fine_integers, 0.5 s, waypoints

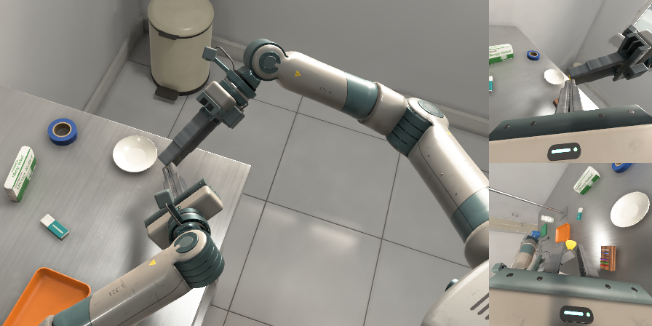R 655 21 164, -8 86 -51, 20 -49 -85, 34. L 634 31 153, 83 -34 -45, -10 -87 48, 0. Camera 121 345 1132, 39 -38 -84, -58 -81 10
65483,2061,16381,-20921,-2542,-349,3357,63424,3126,15298,23156,2075,12767,31

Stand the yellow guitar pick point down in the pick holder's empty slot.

65958,3056,16540,-21011,-3526,658,3359,63330,4064,15356,22559,664,13339,19
